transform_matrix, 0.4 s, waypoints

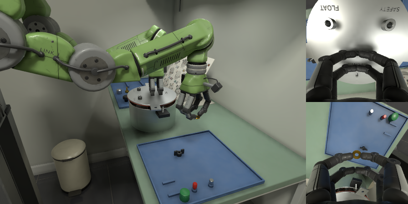R 498 -193 165, 0 0 -100, -97 -23 0, 14, tips 18 -15 131, 18 15 131, -18 2 128, -18 -12 129. L 500 87 142, 1 0 -100, 32 95 0, 2, tips 19 10 131, 18 -8 131, -18 -5 129, -18 5 129. Base. Camera 141 -639 465, 39 83 -41, 90 -43 -1
right matrix: 0.232 -0.973 0.002 0.498 -0.973 -0.232 -0.003 -0.193 0.004 -0.001 -1.000 0.165; gripper: 0.014; thumb: 0.018 -0.015 0.131; index: 0.018 0.015 0.131; middle: -0.018 0.002 0.128; ring: -0.018 -0.012 0.129
left matrix: -0.946 0.324 0.007 0.500 0.324 0.946 -0.002 0.087 -0.007 0.000 -1.000 0.142; gripper: 0.002; thumb: 0.019 0.010 0.131; index: 0.018 -0.008 0.131; middle: -0.018 -0.005 0.129; ring: -0.018 0.005 0.129
base: 0.000 0.000 0.000

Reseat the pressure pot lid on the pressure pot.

right gripper: 0.000; thumb: 0.018 -0.010 0.128; index: 0.018 0.007 0.127; middle: -0.018 0.000 0.127; ring: -0.018 -0.010 0.128
left matrix: -0.946 0.324 0.001 0.500 0.324 0.946 0.000 0.088 -0.001 0.001 -1.000 0.156; gripper: 0.000; thumb: 0.019 -0.007 0.117; index: 0.018 0.018 0.109; middle: -0.018 0.019 0.109; ring: -0.018 -0.019 0.109
